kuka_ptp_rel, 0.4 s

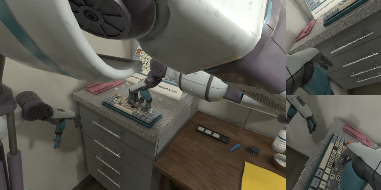R joints 57 52 -73 122 62 -60 -5, 469 -85 904, -4 -13 -99, 33 93 -13, 8, tips 24 37 133, 26 78 134, 8 54 93. L joints -30 19 -9 137 -5 -60 22, 292 200 783, 2 2 -100, -100 1 -2, 119, tips 22 14 152, 30 -130 154, 6 -130 154. Torso joints 560. Base. Camera -162 -305 1332, 84 28 -47, 35 -93 7

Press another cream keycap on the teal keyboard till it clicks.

R: PTP_REL {A1 -0.11, A2 0.01, A3 -0.02, A4 -0.12, A5 -0.12, A6 0.16, A7 -0.12}
R: GRIP(8.5)
R: SET_index({index_x -0.3, index_y 1.4, index_z 0.7})
L: PTP_REL {A1 0.04, A2 -0.01, A3 -0.01, A4 0.06, A5 -0.03, A6 -0.03, A7 -0.01}
